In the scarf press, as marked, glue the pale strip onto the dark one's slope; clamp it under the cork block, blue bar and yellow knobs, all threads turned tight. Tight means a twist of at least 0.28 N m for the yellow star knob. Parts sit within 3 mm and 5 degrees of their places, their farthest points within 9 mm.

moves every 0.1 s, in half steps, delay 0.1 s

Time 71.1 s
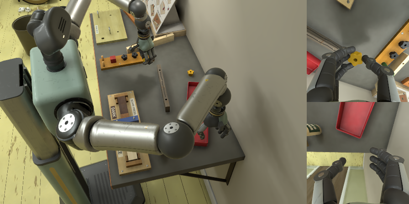C549 R547742414500600500595500531060t500461645i523538647m500538647r477538647e505660356 L479745535500600501438499578029t500520645i523485645m500473648r477485645e418655574

L489498377498488500500t500495498i500501500m500517495r500499500e568478458
L486498379498488500500t500493498r500502500e568482454
L486498381498488498500t500491497r500502499e570484447
L482500381498488500500t500489496i500502499r500502499e572484439
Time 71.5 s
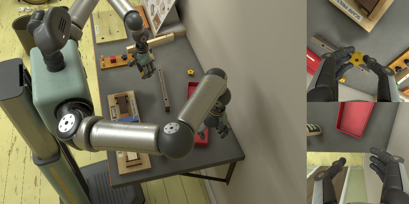C549 R547742414500600500595500531060t500461645i523538647m500538647r477538647e505660356 L477745509500600501431499572029t500522645i523484645m500475647r477484645e432650565

L480498379498488500500
L476498379498488500500t500489497m500516496r500501500
L472498381498488500500i500501500m500516495r500501500
L470498383498488500500e563490410
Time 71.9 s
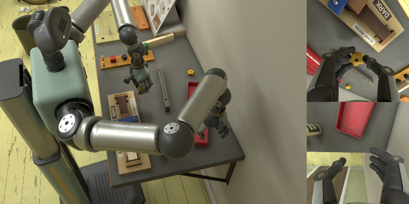C549 R547742414500600500595500531060t500461645i523538647m500538647r477538647e505660356 L472745483500600501425499566029t500521645i523485645m500475647r477486645e448646550

L468500383498488500500e558490402
L470508393498488498500t500490497m500514496e552500404
L471516409498490498500t500491497r500499500e549522418
L480524443t500492497i500499500m500513496e538532449
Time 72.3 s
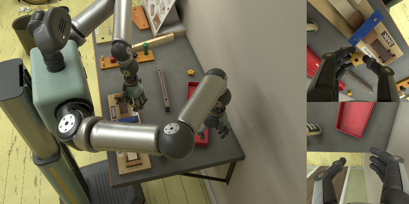C549 R547742414500600500595500531060t500461645i523538647m500538647r477538647e505660356 L466746459500600501420500560029t500521645i523486645m500474647r477486645e461644528

L489528476498498500500t500493498
L494520496
Lm500515496r500499501
Lt500492497m500516495
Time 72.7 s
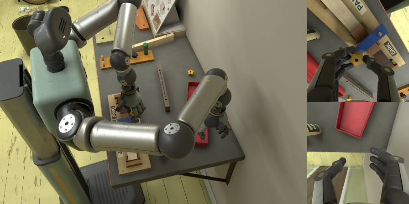C549 R547742414500600500595500531060t500461645i523538647m500538647r477538647e505660356 L464751453500600500419500558029t500521645i523485645m500475647r477485645e467649520

hold
hold
hold
L498500504t500490497i500501500r500501499
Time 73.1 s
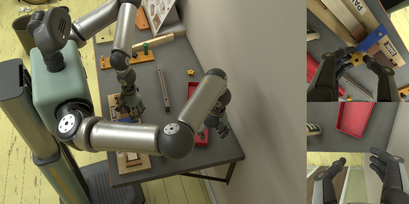C549 R547742414500600500595500531060t500461645i523538647m500538647r477538647e505660356 L464751453500600500419500558029t500522645i523485645m500475647r477484646e467649520

L498500506t500489497r500502499
hold
Lm500516495
hold
Lt500491497m500514496
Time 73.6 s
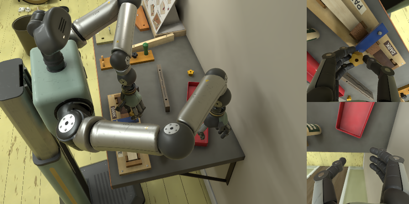C549 R547742414500600500595500531060t500461645i523538647m500538647r477538647e505660356 L464751454500600500419500558029t500521645i523486645m500475647r477486645e467650521

L498502502
L496506502t500492498i500499501m500513497r500499501
L494508502
L494510502i500499500m500514496
L496510500t500493498m500513497
